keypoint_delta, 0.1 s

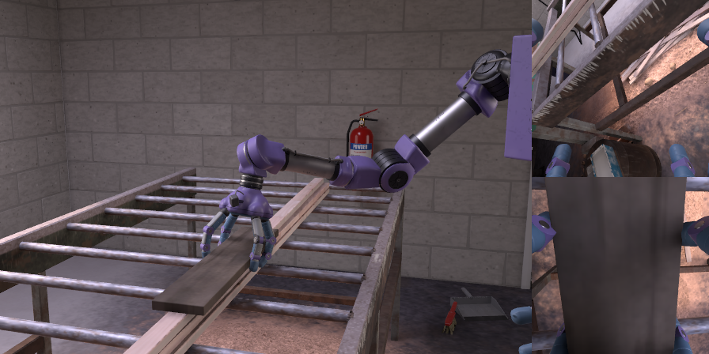R -75 458 1360, -19 96 -21, -48 9 87, 153, tips 0 -90 179, 80 5 180, 2 83 181, -67 -3 179. L 388 422 695, -90 40 15, 18 2 98, 195, tips 0 110 179, 110 0 179, 0 -110 179, -110 0 179. Camera 1323, 0 18 98, 100 1 0

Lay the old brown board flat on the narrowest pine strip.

R500502500493501512507499488t501505501i493496500m497497500r505503500 L500500500
